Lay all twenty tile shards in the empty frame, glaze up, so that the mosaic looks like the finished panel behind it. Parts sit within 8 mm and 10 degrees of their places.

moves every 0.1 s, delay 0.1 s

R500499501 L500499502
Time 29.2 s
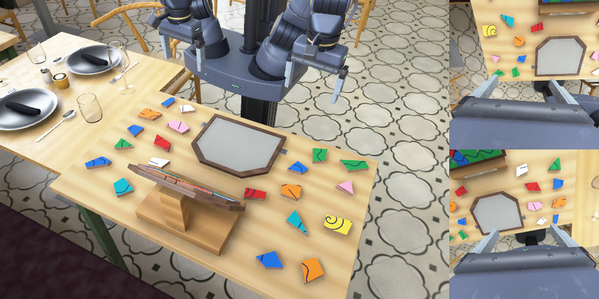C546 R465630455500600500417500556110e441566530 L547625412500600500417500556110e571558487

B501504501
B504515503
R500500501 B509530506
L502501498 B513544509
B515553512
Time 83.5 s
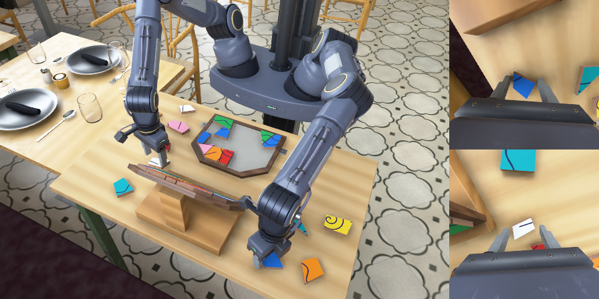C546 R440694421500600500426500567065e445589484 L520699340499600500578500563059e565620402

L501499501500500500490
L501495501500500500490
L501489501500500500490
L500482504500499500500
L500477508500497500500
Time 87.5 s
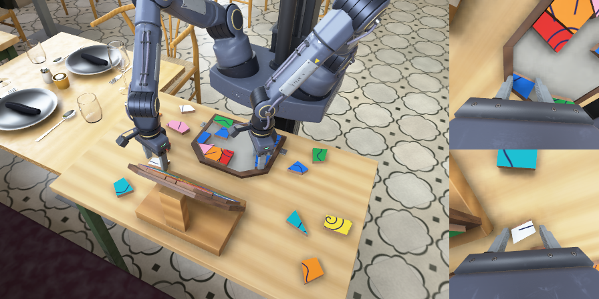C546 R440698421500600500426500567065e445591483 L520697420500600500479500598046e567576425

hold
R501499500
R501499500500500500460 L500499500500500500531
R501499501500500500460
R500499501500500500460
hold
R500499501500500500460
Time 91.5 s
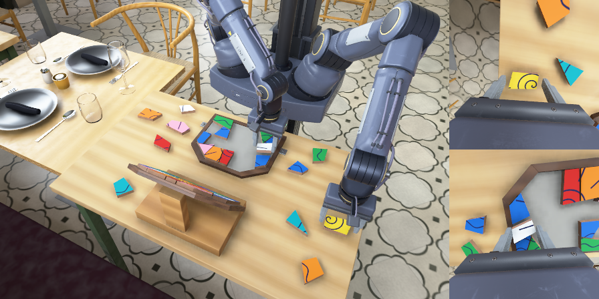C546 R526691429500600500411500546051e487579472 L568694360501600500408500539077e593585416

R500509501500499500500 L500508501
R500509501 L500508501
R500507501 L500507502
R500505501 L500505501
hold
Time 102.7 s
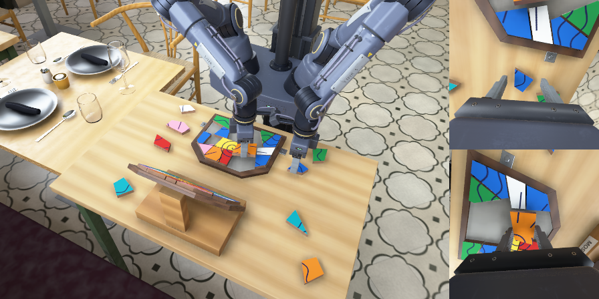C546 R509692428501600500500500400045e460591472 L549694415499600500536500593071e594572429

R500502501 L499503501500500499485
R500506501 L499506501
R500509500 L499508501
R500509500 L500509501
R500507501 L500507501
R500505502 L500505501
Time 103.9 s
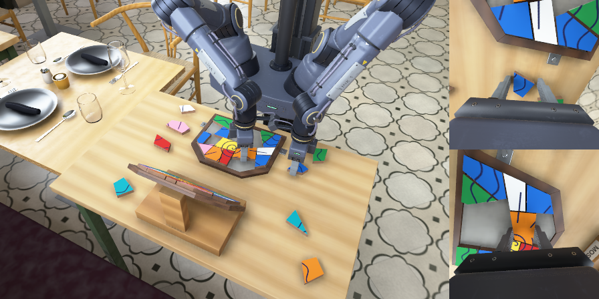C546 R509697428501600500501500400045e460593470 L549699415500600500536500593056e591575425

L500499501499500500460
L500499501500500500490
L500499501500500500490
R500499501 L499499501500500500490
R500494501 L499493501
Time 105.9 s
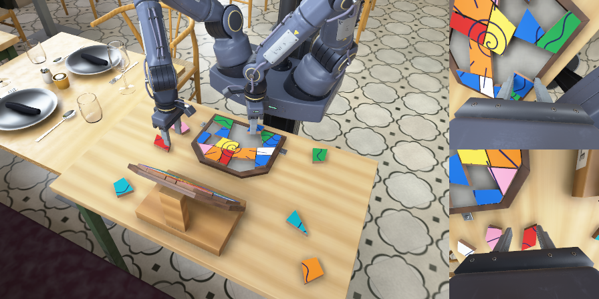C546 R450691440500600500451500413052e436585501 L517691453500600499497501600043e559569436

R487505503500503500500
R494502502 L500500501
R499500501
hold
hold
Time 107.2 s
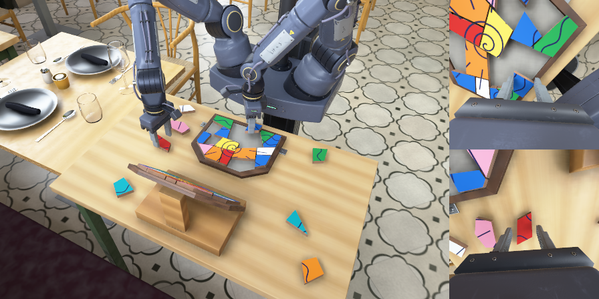C546 R442694442500600500445500416052e434587503 L516692454500600500495500600043e557569437

R500503500 L500503500500499500500
R500506500500501500500 L500507500
R500509501 L500509500500499500500
R501508501 L500509501
R501507501 L501507501
R501505500 L501505501
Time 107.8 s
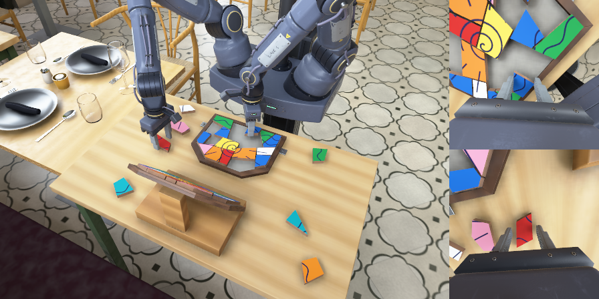C546 R442697442500600500445500417052e433588501 L516695454500600500494500600043e554571436

Re497504499
L501501500
hold
hold
R501499501500500501460 L501500500500500500510
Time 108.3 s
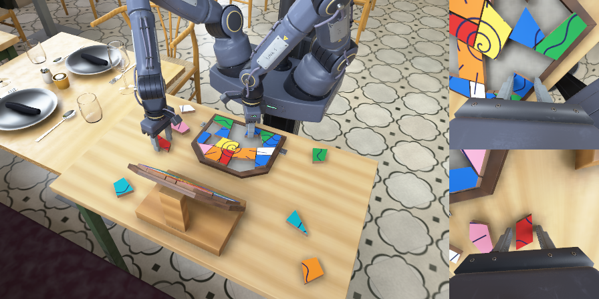C546 R442699442500600500445500417052e432590501 L516697454500600500494500600043e552572436

R501499501500500500460
R501499500500500500460
R500499500500500500460
R501499500500500500490 L500499501
R501499501500500500490
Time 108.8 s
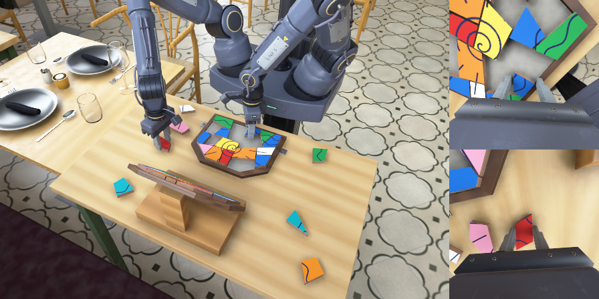C546 R442699442500600500445500417035e433590501 L516697454500600500494500600053e552572436

R501498501499500500490
R501493501 L501494501
R501486500 L502489500
R505480500500502501500 L505484499500498501500
R512477500500506501500 L509482496500494501500
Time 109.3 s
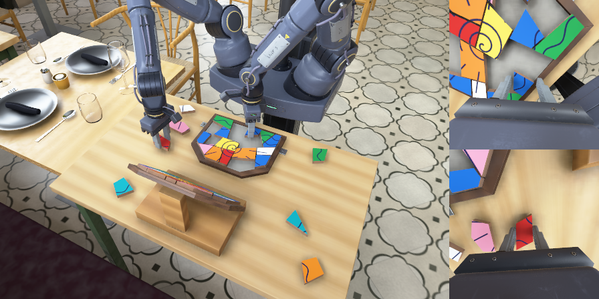C546 R442696442500600499445500417035e433588502 L516695454500600500494500600053e554570436

R527480500500515500500 L522484490500485500500
R543487500501525500500 L534490483500477500500
R558493500501533500500 L546495477500469500500
R566497500500537500500 L552498473500465500500
R568499500500539500500e534489476 L554499473500463500500
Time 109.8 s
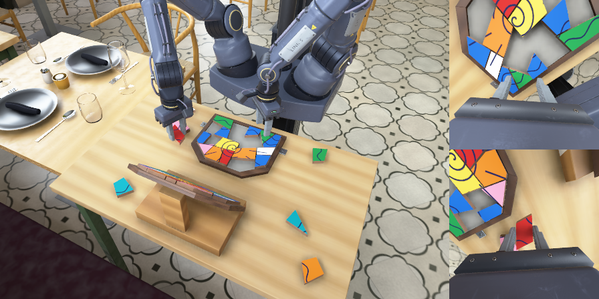C546 R459688441500600500420500439035e443580499 L529688447500600500463500593053e571564439

R570500500500541500500e538491474 L555500473500462500500
R567500500500540500500 L553501474500464499500
R565501500499539500500 L552503474500465499500
R557504500499534500500 L546507477500469499500
R549506501500529499500 L538510481500473500500
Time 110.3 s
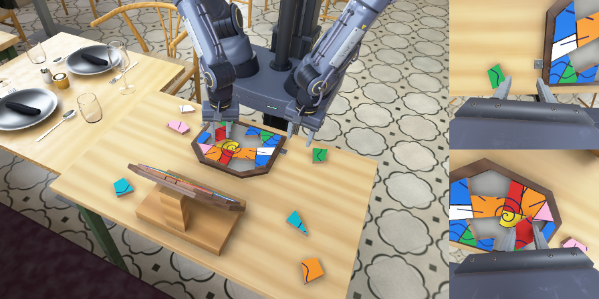C546 R494689440499600500400499505035e464574486 L556689432500600500414500551053e590561445

R537506501500523499500 L529511485499480500500
R526505501500516500500 L521509489499486499500
R515503501500509500500 L512505494500492499500
R507501500499505499500 L505502498500496500500
L501500500
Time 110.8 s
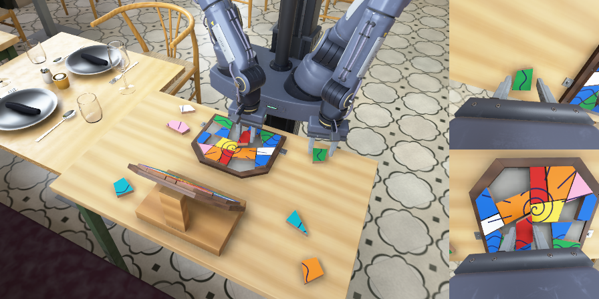C546 R511692440499600500408499539035e478574479 L570694425500600500402500520053e594563442

hold
hold
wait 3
R499500502 L499499502
hold
R499499502 L499499502
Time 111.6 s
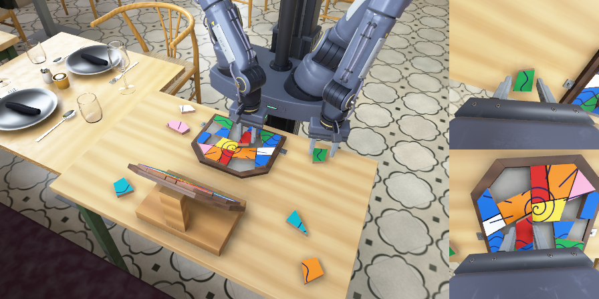C546 R512692440500600500409500542035e478574479 L570694424500600500402500518053e594563442

hold
hold
R500503501 L500503501
R500506501 L500506501
R500509501 L499509501
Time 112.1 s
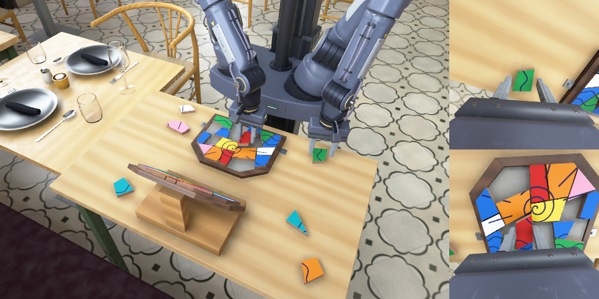C546 R512693440500600500409500542035e478574479 L570695425500600500402500519053e593563442

R500509501 L499509501
R500508501 L500507501
R500505501 L500504501
R500502501 L500502501
hold
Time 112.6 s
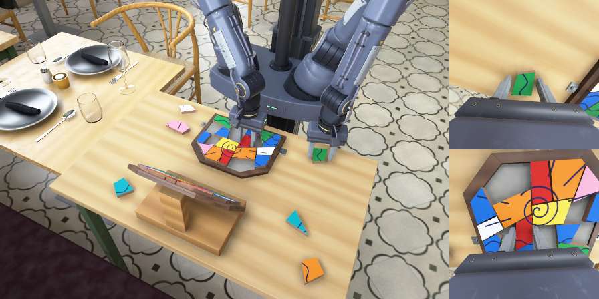C546 R512697440500600500409500542035e480576476 L570699425500600500402500519053e590565437

hold
L500499501500499499500
hold
hold
R500499501500500501510 L499499501500500500460
R500499501500500501505 L499499501500500500460
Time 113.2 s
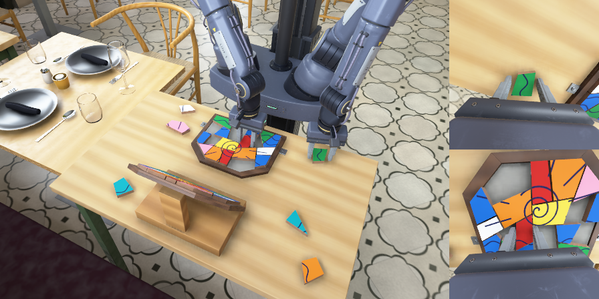C546 R512697440500600500409500542035e480576476 L570699425500600500402500518053e589565437

R500500501500500500500 L500500501499500500460
hold
L500499502500500500460
L500499501500500500460
R500498501 L500498501
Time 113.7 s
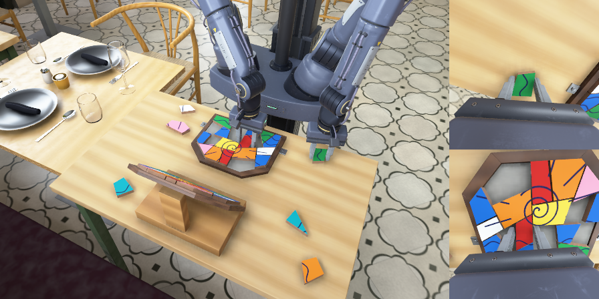C546 R512697440500600500409500542040e480576476 L570699425500600500402500518040e588565437

R499494501 L500493501
R499489501 L499486502500501500500
R496483503500498500500 L496479503500503500500
R491481505500494500500 L491476505500507500500
R478484510500485500500e474493516 L479480511500516500500
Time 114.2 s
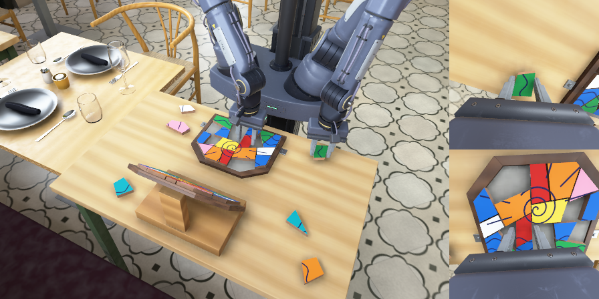C546 R511693440499600500409500541040e479574479 L570694425500600500402500519040e593563442

R465490514500476500500 L467487518500527500500e497498503
R452495518500468500500 L455494524500536500500
R446498522500463500500 L449498528500541500500
R443500523500461500500 L446499530500544501500
R444500523500461500500 L447499529500544501500
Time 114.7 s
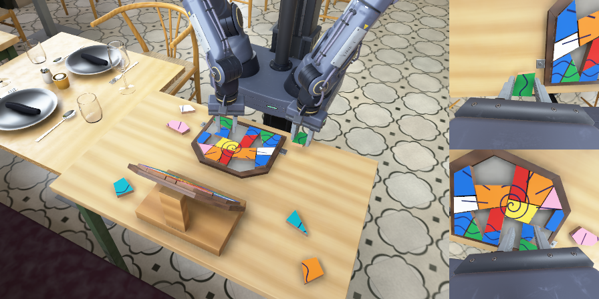C546 R492688448500600500400500497040e461572490 L552688434501600499424501564040e588561444

R446501522501462500500 L448500528501543500500
R447503522501463500500 L446500528501544500500
R452507519500467500500 L447501528500543501500
R460510516500472501500 L450502527500541501500
R470511513500478501500 L455504525500537501500
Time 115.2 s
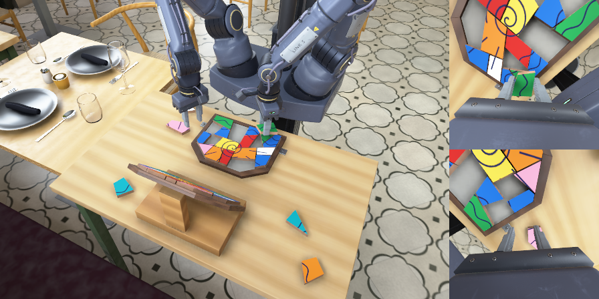C546 R465690459501600500422501437040e444573508 L524688449500600500492500600040e568566437

R479509509500484500500 L462506520500531500500
R488505505500491500500 L473506515500523500500
R494502502500496501500 L480505511500517501500
L489503506500509501500
L496501503500504500500
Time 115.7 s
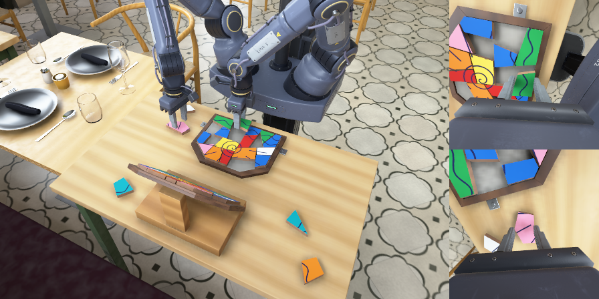C546 R454694463500600500441500419040e439576512 L506691459500600500542500591040e551574434

R501499501500500500500 L499500501
hold
hold
hold
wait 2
R502499499 L503500500
